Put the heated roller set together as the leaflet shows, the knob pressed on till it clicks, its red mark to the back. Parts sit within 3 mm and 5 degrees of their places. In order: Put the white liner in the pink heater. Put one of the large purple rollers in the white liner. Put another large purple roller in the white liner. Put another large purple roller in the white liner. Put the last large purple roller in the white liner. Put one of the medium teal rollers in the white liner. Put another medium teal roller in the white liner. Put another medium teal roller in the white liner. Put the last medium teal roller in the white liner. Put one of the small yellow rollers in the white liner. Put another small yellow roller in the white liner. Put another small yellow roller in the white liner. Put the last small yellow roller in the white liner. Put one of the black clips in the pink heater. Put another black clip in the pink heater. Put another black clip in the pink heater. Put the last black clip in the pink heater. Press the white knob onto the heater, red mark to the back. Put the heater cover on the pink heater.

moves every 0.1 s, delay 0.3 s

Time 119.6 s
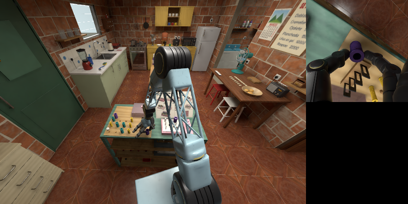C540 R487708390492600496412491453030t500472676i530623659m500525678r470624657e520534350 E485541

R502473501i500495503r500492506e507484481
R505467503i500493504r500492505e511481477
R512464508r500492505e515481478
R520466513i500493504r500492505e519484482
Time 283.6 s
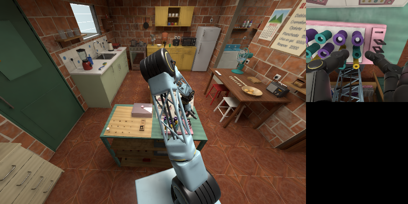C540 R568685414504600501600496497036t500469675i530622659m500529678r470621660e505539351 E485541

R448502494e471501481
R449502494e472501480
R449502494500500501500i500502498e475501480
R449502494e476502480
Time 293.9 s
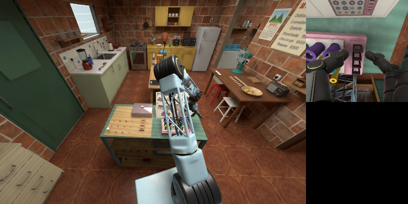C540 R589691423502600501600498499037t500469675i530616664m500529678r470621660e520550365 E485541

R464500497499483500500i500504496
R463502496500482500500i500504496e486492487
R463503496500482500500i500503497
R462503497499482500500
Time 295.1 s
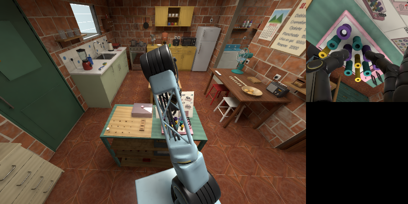C540 R544688418502600502572498569037t500469675i530618663m500529678r470625657e507535346 E485541

R463503497500482500500
R463503496500482500500
R463502496500482500500
R462502497500482501500
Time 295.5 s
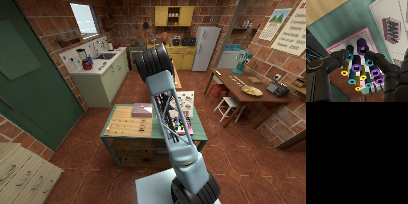C540 R528688417501600502550498587037t500469675i530619662m500529678r470625657e503534342 E485541

R463502496500482501500
R463503496500482500500
R462503496500482500500
R462502496500483500500e488502496
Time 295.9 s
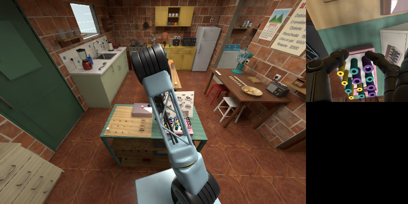C540 R511690415500600502524498597037t500469675i530619662m500529678r470625657e499533339 E485541

R463502497500482500500e488503496
R463502497499482500500e490503497
R463503496499482501500e491504498
R463503496500482501500
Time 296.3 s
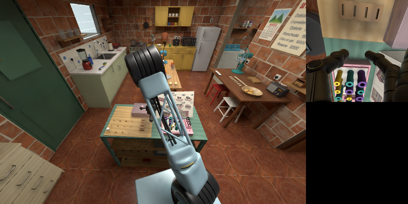C540 R495691413500600502497498600037t500469675i530619662m500529678r470625657e495534337 E485541

R463503495500482500500
R463502496500482500500
R463502497500482500500
R464502497500482500500
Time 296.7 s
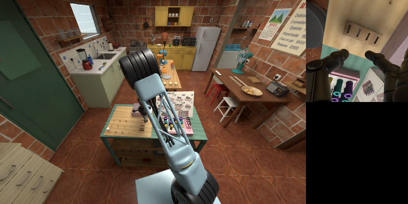C540 R478692411500600501469499595037t500469675i530619662m500529678r470625657e490535336 E485541

R463502496500482501500
R462503496500482501500
R463503496500482500500
R462502496500482500500
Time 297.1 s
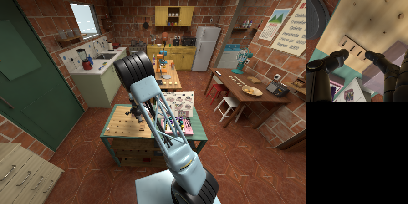C540 R462693410500600501444499583037t500469675i530619662m500529678r470625657e485537335 E485541

R463502496500482500500
R464503497500482500500e487510500
R463503497500482501500e486510500
R462502496500482501500e488510501
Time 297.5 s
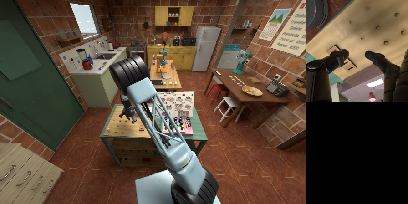C540 R445694408500600500423500564037t500469675i530619662m500529678r470625657e481541335 E485541

R463502496500482500500e489511502
R463502496500483500500
R463503496500483500500
R463502496500482500500
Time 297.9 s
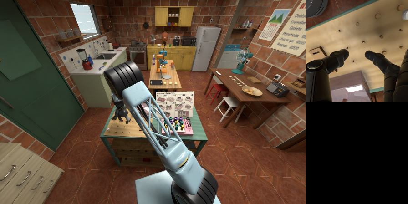C540 R429695406500600500408500540037t500469675i530619662m500529678r470625657e475545336 E485541

R464503496500482500500
R463503497501482501500
R463503496501482501500
R463503496500482501500
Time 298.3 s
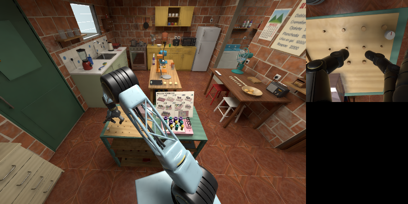C540 R413696404501600500401501513037t500469675i530619662m500529678r470625657e470551337 E485541

R464505496500482500500
R468512498500485500500
R474522497500488500500
R483526498500492501500
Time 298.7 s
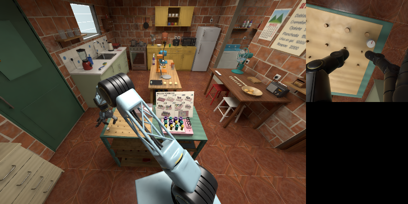C540 R396698403500600500401500485037t500469675i530619662m500529678r470625657e464558339 E485541

R492522499501496501500e490515502
R498514500e494508500
Re498503500
hold
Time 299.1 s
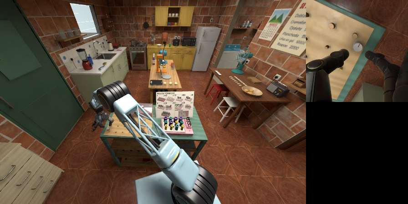C540 R386707401501600500405500469037t500469675i530619662m500529678r470625657e459569341 E485541

hold
hold
hold
R500505500
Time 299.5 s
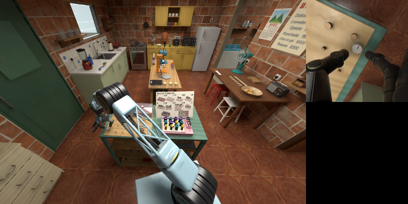C540 R386709401500600500405500469037t500469675i530619662m500529678r470625657e457571341 E485541

R500510500499501500500
R500513500
R501513500
R501511499
R500509500
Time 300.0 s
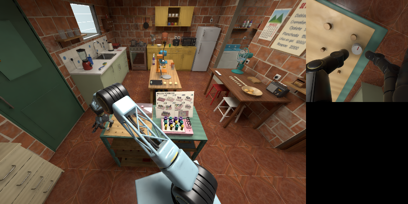C540 R386712401500600500405500470037t500469675i530619662m500529678r470625657e456572342 E485541

hold
R500502500
hold
hold
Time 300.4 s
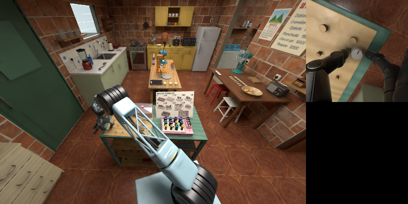C540 R386717401500600500405500470037t500469675i530619662m500529678r470625657e455576343 E485541

Rm500499500
Rt500504500m500495500
hold
Rm500501500
R501498500t500504501m500501500
R501491500500501500500t500504501
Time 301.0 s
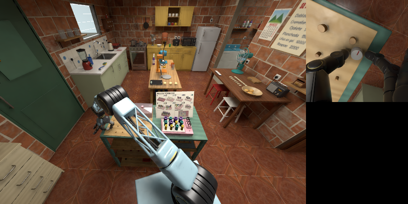C540 R386717401500600500405500470035t500469675i530619662m500528678r470625657e455576343 E485541

R502482500t500504500
R509475499500503500500t500505500
R517473499500507500500t500505500
R527479499500512500500t500505500
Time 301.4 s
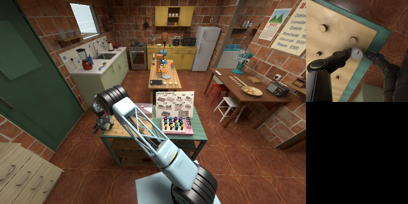C540 R386716401500600500404500471031t500474676i530619662m500528678r470625657e456575343 E485541

R535488498500516500500t500505500
R541494498499517500500t500505500e513476493
R542494498499518500500t500505500e513478493
R542494498500518499500t500505500
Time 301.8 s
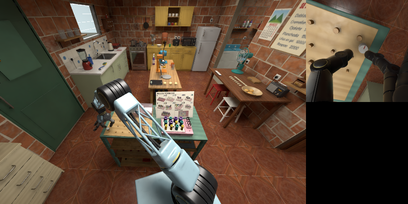C540 R393706401500600500402500481026t500479676i530619662m500528678r470625657e461564340 E485541

R543494498500518499500t500505500
R543494498499518500500t500505500
R542494498499518500500t500503500m500499500
R542494498500518499500t500508496i500504496m500486496r500497503
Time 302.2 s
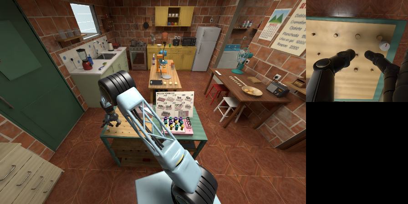C540 R411703400499600500400499508020t500485676i530619662m500528678r470625657e467554337 E485541

R542494497500518499500t500501500i500506495m500498500r500500499
R543495498499518499500t500501501m500498501
R543495498499518500500m500499502r500501499
R542495498500518500500
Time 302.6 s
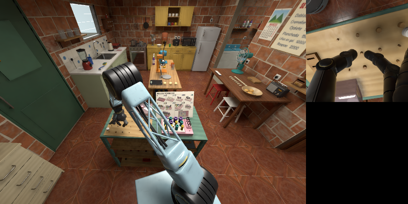C540 R430700399499600500407499536012t500490675i530619662m500525677r470624657e474545335 E485541

R542494498500518499500m500495500e511487494
R542494498499518499500m500494500e511488494
R542494498499518500500m500494500e513489496
R543494498500518500500m500494500e514489496
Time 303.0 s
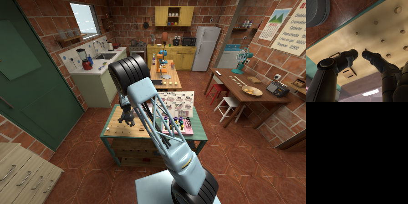C540 R449698398499600500420499560007t500491676i530624657m500521678r470622660e482539334 E485541

R543494498500518499500m500494500e515490497
R542495498500518499500m500494500e515491498
R542495498500518500500m500494500e514491498
R543494497499518500500t500506497i500499500m500491496r500501499
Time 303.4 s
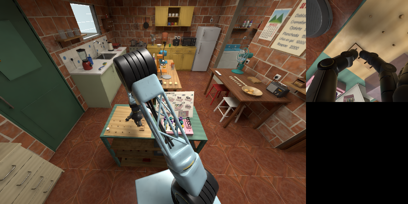C540 R467696398499600500440499580000t500491676i530625657m500515678r470623659e488534332 E485541

R542494498499518499500t500512494i500496503m500481491r500498501
R542495498500518499500t500517491i500494505m500474486r500496504
R542495498500518500500t500522488i500492506m500467480r500493505
R543494498500518500500i500492506r500494505
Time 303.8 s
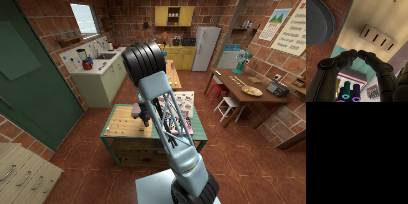C540 R486693397499600500465499594000t500491676i530624658m500510679r470622659e495529331 E485541

R543494498500518499500i500492506r500492506
R542494497499518499500i500492505r500492505
R542494498499518500500i500492505r500495504
R543495498500518500500i500492505r500497502
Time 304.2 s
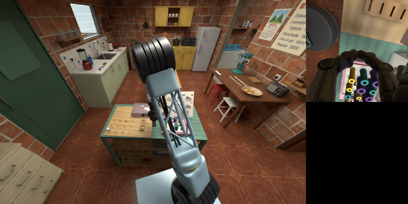C540 R504691396499600500492500600000t500492675i530615664m500509678r470614665e502526331 E485541

R542495498500518500500i500492505r500496503e510498501
R542494498500518499500i500492505r500497501
R542495498500518499500i500492504r500500499
R543495498500519500500r500502498
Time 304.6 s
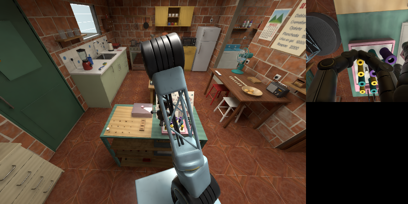C540 R523689395499600500520500598000t500492675i530606670m500509678r470608670e509524331 E485541

R543494498500518500500
R542494497500518499500i500498501
R542495497499518499500
R542495498499518500500
